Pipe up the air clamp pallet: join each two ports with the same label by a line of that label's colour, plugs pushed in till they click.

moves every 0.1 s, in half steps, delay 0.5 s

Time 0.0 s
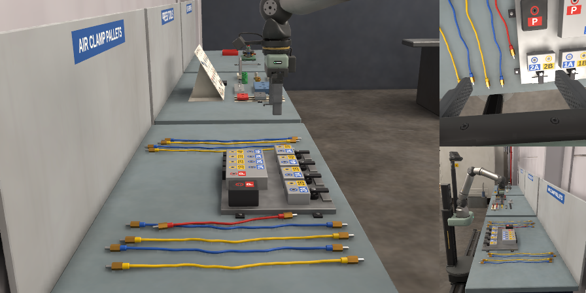C517 R532567535500600500503500600110e610492491

hold
B500498500
B500491500
B500482500
B500474500
B500466500
B501459500
B501452500
B500446500
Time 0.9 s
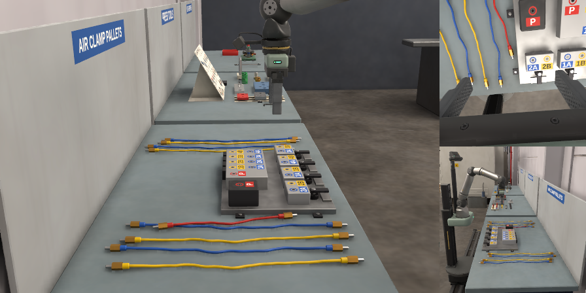C517 R532567537500600500503500600110e610492493

B500441500
B501438500
B501435500
B500433500
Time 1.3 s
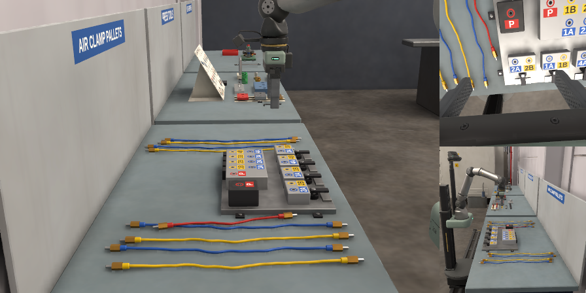C517 R532567554500600500503500600110e610492507

B500432500
B501461500
hold
hold
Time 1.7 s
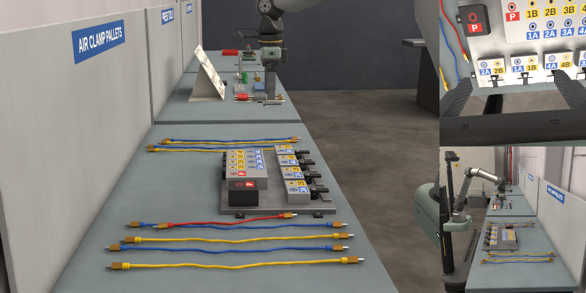C517 R533567580500600500503500600110e610492533

hold
hold
hold
hold
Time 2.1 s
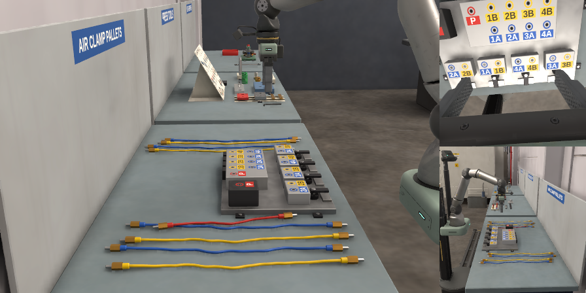C517 R534568604500600499503501600110e611492558

hold
hold
hold
hold
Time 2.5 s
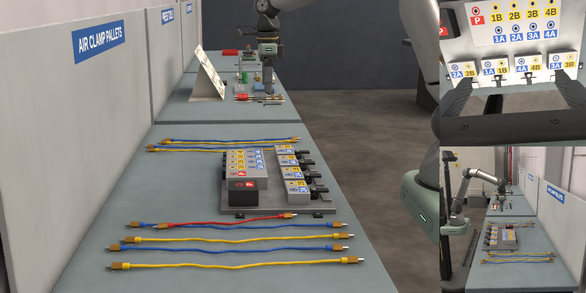C517 R533567601500600500503500600110e611492558

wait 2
R499518479500498500462
R499540454500498502460
R496558431501498504460
R495568417501496504462
R493572408
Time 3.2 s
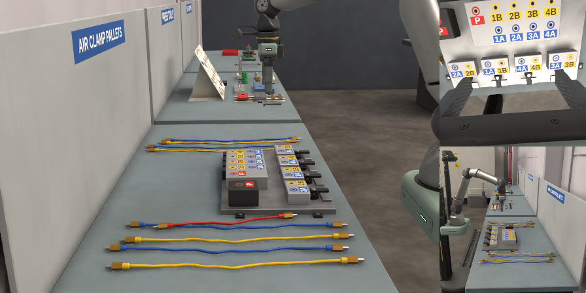C517 R533567602500600500503500600110e611492558

R492570404500498502500
R490570403500498502500
R490568403499498504500
R490568403499498504500
